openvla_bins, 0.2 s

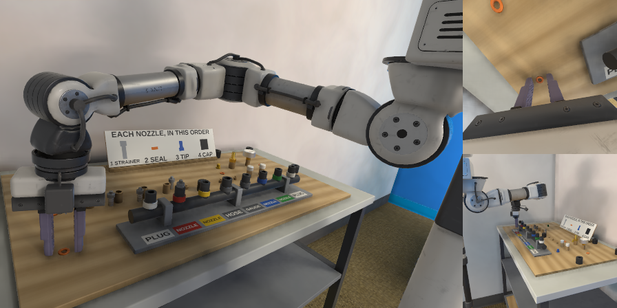R -260 140 421, -15 95 27, 90 1 44, 28. Base. Camera 312, 14 -95 -28

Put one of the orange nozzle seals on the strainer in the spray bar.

127 130 129 128 128 128 64 128 128 128
